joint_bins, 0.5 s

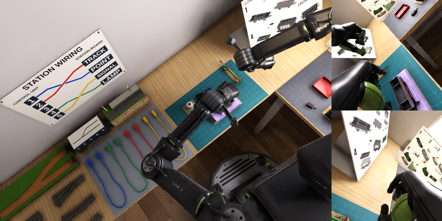R joints 107 27 -126 102 -95 97 -20, 457 -234 895, 1 -4 -100, 2 -100 4, 14, tips 17 26 106, 17 68 108, 6 43 74, -10 40 66, -22 39 59. L joints 60 24 -73 109 60 -65 -9, 412 -44 874, 18 4 -98, -11 99 2, 69, tips 15 11 123, 15 -102 125, 7 -43 74, -10 -40 66, -22 -39 59. Torso joints 401. Base. Camera 151 237 1825, 36 -4 -93, -51 -84 -16

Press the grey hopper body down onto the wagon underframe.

128 128 128 128 128 128 128 38 128 128 128 128 128 128 128 128 128 128 128 128 128 128 128 128 128 128 128 128 128 128 112 176 60 104 136 100 110 125 64 164 124 82 168 121 105 159 128 128 128 128
